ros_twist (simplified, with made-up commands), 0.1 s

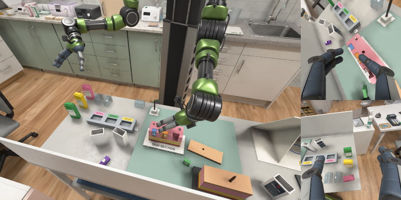R 580 -288 257, 77 28 -58, 34 -94 0, 126, tips 0 -75 146, 12 74 147, -12 74 147. L 553 279 159, 22 -60 -77, -85 27 -45, 37, tips 0 28 145, 12 -26 146, -12 -27 147. Base. Camera 877 432 660, -58 -41 -70, -58 82 0

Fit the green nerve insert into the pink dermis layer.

right_twist: {linear: {x: 0.006, y: 0.001, z: -0.003}, angular: {x: 0.00, y: 0.00, z: 0.00}}
right_gripper: {position: 0.126}
right_thumb: {thumb_x: 0.000, thumb_y: 0.000, thumb_z: 0.000}
right_index: {index_x: 0.000, index_y: 0.000, index_z: 0.000}
right_middle: {middle_x: 0.000, middle_y: 0.000, middle_z: 0.000}
left_twist: {linear: {x: 0.064, y: 0.018, z: -0.017}, angular: {x: 0.52, y: 0.15, z: -1.70}}
left_gripper: {position: 0.038}
left_thumb: {thumb_x: 0.000, thumb_y: 0.000, thumb_z: 0.000}
left_index: {index_x: 0.000, index_y: 0.000, index_z: 0.000}
left_middle: {middle_x: 0.000, middle_y: 0.000, middle_z: 0.000}
cmd_vel: {linear: {x: 0.000, y: 0.000}, angular: {z: 0.00}}
